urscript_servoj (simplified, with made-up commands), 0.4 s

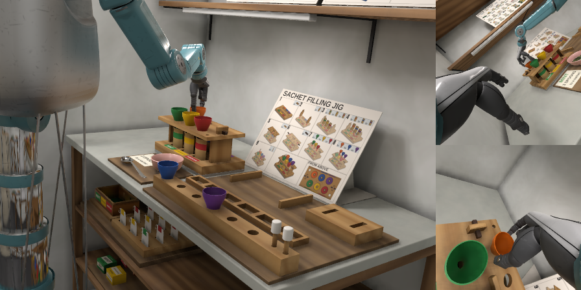R joints 29 20 -13 76 17 -63 13, 572 -310 177, 1 1 -100, 100 -8 1, 38, tips 14 10 124, 15 81 126, 6 45 63. L joints 17 31 -28 97 81 -41 -50, 464 101 231, 27 -44 -86, -45 73 -51, 96, tips 15 12 123, 21 -106 124, 4 -106 125. Torso joints 523. Base. Camera -1029 -821 495, 93 25 -26, 28 -96 7
right: servoj([0.5122, 0.3524, -0.2228, 1.3209, 0.2900, -1.1056, 0.2219])
right: rq_move(155)
right: set_thumb([0.014, 0.010, 0.124])
right: set_index([0.015, 0.081, 0.126])
right: set_middle([0.006, 0.045, 0.063])
left: servoj([0.2973, 0.5497, -0.4904, 1.6983, 1.4121, -0.7214, -0.8743])
left: rq_move(0)
left: set_thumb([0.015, 0.012, 0.123])
left: set_index([0.021, -0.106, 0.124])
left: set_middle([0.004, -0.106, 0.125])
set_torso([0.523])
set_base([0.000, 0.000, 0.0000])

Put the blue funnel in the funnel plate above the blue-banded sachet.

right: rq_move(139)
right: set_thumb([0.015, 0.007, 0.124])
right: set_index([0.015, 0.086, 0.126])
right: set_middle([0.006, 0.044, 0.072])
